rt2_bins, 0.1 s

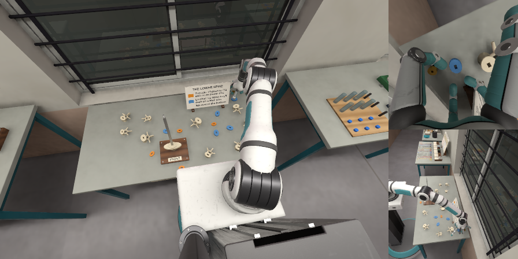R 717 -246 47, 0 0 -100, -25 97 0, 47, tips 0 -32 133, 113 -36 129, 19 25 132, -19 25 132, -113 -36 129. Base. Camera 8 175 941, 47 -8 -88, -16 -99 0

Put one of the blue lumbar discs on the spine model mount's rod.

0 127 130 123 128 128 133 178 128 128 128 128 128 128 128 128 128 128 128 128 128 128 128 128 128 128
